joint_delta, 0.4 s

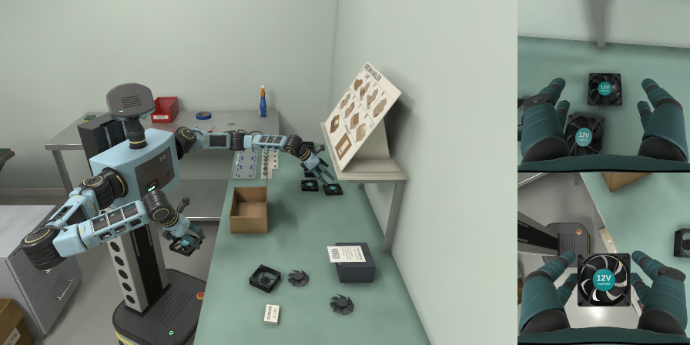R joints 90 74 -78 126 -66 78 -128, 379 -168 945, 0 47 -88, 100 0 0, 76, tips 19 -46 131, 19 46 131, -19 46 132, -19 -46 132. L joints 53 60 -41 79 -139 66 -48, 643 519 893, 62 34 -71, 49 -87 0, 104, tips 19 60 132, 19 -60 132, -19 -61 132, -19 60 132. Torso joints 589. Base. Camera 1016 -862 1698, -40 77 -49, 89 45 -3

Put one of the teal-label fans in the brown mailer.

R500500500500500500500499t500500500i500500500m500487500r500514500 L517422477348475412455494t500497499i500503499m500504499r500496499 B500500500
